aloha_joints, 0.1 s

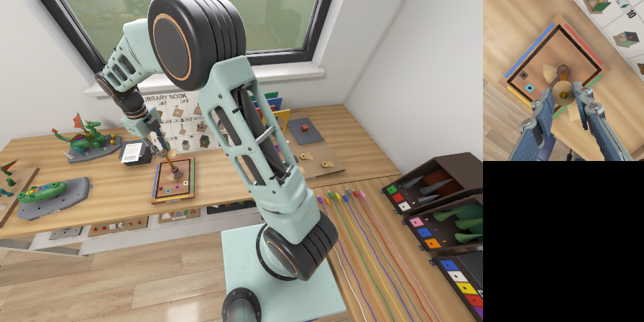R joints -31 37 16 84 -11 61 -10, 447 369 973, -1 -1 -100, 86 -51 0, 29. Torso joints 354. Base. Head -10 55. Camera -10 122 1480, 56 -10 -82, -17 -99 0
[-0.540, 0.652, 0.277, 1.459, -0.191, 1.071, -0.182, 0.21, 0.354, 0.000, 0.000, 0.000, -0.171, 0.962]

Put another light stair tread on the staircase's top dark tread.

[-0.562, 0.700, 0.242, 1.497, -0.188, 0.979, -0.182, 0.15, 0.353, 0.000, 0.000, 0.000, -0.171, 0.961]
